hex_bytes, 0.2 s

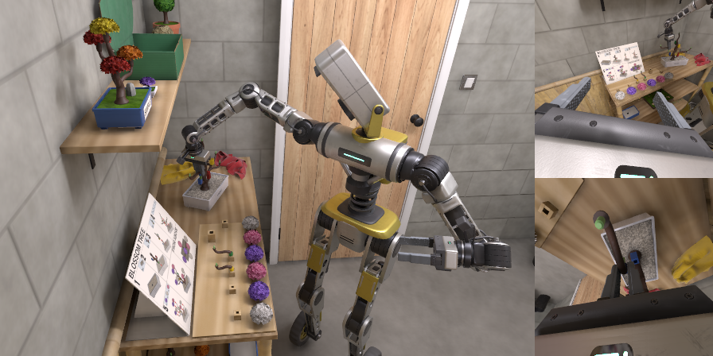R -268 844 1438, 9 97 23, -93 0 36, 14. L 373 650 747, -93 19 32, 36 31 88, 110. Base. Camera 1034, 2 51 86, 100 -3 0

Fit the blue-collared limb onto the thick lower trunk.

7248CB8707D980C761FF4800800800800800800000800800800
